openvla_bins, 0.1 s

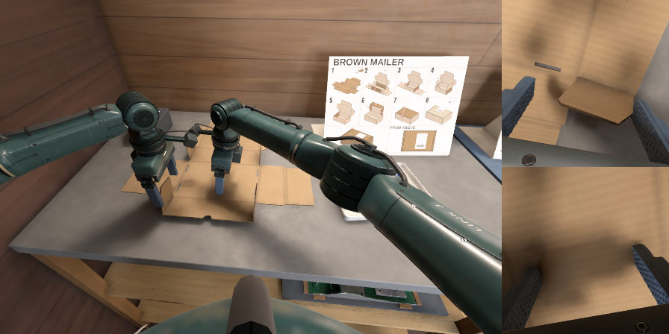R -82 29 641, -14 71 69, 9 -68 73, 90. L -213 47 557, 0 73 68, -6 68 -73, 95. Base. Head 0 43. Camera 474, 0 -73 -68

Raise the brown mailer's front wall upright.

128 128 128 128 128 128 209 129 120 130 128 128 128 219 128 128 128 128 128
